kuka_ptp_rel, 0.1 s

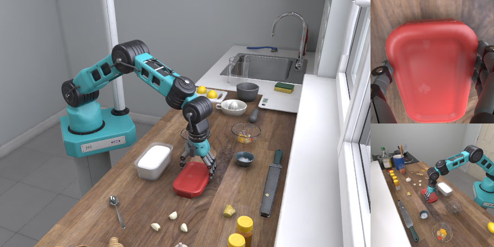R joints -29 53 68 0 59 -16, 555 297 24, 0 0 -100, 71 70 1, 92, tips 0 -53 123, 19 53 124, 0 53 124, -19 53 124. Camera 1345 -89 674, -81 35 -47, 40 92 -1

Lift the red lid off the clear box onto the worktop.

PTP_REL {A1 0.00, A2 0.12, A3 0.06, A4 0.00, A5 -0.18, A6 0.00}
GRIP(76.8)
